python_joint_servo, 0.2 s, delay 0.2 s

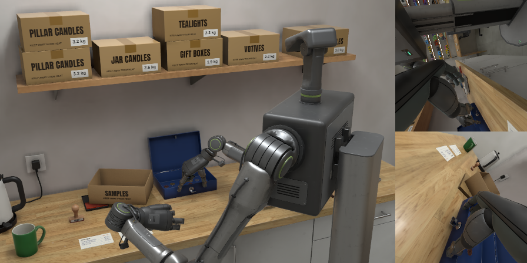R joints 21 20 92 37 -76 -47, 679 -308 48, 19 -16 -97, 63 77 0, 77, tips 17 -9 148, 18 118 149, 8 52 88, -12 48 78, -25 46 71. L joints 19 17 96 -89 108 37, 521 139 135, 33 -81 -48, 93 38 0, 61, tips 18 -16 148, 28 -95 149, 7 -96 149, -11 -48 78, -26 -46 71. Torso joints 921. Camera -350 1379 1029, 48 -81 -34, -86 -50 -1
right.servo_j([0.370, 0.350, 1.612, 0.650, -1.328, -0.821])
right.gripper.move(0.077)
right.move_thumb(0.017, -0.009, 0.148)
right.move_index(0.018, 0.118, 0.149)
right.move_middle(0.008, 0.052, 0.088)
right.move_ring(-0.012, 0.048, 0.078)
right.move_little(-0.025, 0.046, 0.071)
left.servo_j([0.325, 0.297, 1.683, -1.550, 1.888, 0.646])
left.gripper.move(0.061)
left.move_thumb(0.018, -0.016, 0.148)
left.move_index(0.028, -0.095, 0.149)
left.move_middle(0.007, -0.096, 0.149)
left.move_ring(-0.011, -0.048, 0.078)
left.move_little(-0.026, -0.046, 0.071)
torso.move(0.921)

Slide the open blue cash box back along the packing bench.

right.servo_j([0.368, 0.349, 1.646, 0.645, -1.349, -0.803])
right.gripper.move(0.072)
right.move_thumb(0.016, -0.008, 0.148)
right.move_index(0.017, 0.111, 0.150)
left.gripper.move(0.062)
left.move_middle(0.008, -0.095, 0.149)
left.move_ring(-0.011, -0.048, 0.079)
left.move_little(-0.025, -0.047, 0.071)
